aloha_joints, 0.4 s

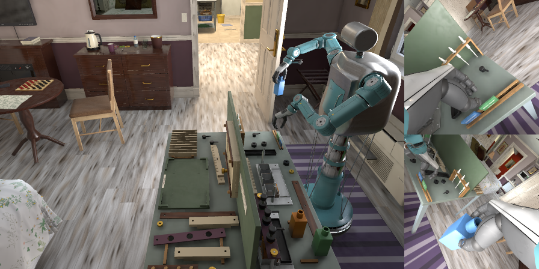R joints 66 109 -73 126 98 -40 -10, 334 -420 274, 0 0 -100, 91 42 0, 47, tips 15 15 125, 21 78 125, 4 78 125. L joints 46 4 -80 96 7 -93 80, 403 -59 97, 0 0 -100, -100 1 0, 17, tips 15 -31 125, 21 -63 126, 4 -63 125. Torso joints 421. Base. Camera 919 1518 1050, 0 -84 -54, -100 1 -2
[0.807, 0.067, -1.394, 1.673, 0.119, -1.619, 1.394, 0.18, 0.015, -0.031, 0.125, 0.021, -0.063, 0.126, 0.004, -0.063, 0.125, 1.145, 1.905, -1.282, 2.201, 1.708, -0.706, -0.180, 0.49, 0.015, 0.015, 0.125, 0.021, 0.078, 0.125, 0.004, 0.078, 0.125, 0.421, 0.000, 0.000, 0.000]

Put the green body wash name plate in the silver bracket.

[0.752, 0.063, -1.425, 1.556, 0.062, -1.495, 1.415, 0.18, 0.015, -0.031, 0.125, 0.021, -0.063, 0.126, 0.004, -0.063, 0.125, 1.145, 1.906, -1.281, 2.201, 1.709, -0.706, -0.180, 0.34, 0.016, 0.028, 0.123, 0.021, 0.070, 0.124, 0.004, 0.073, 0.124, 0.421, 0.000, 0.000, 0.000]
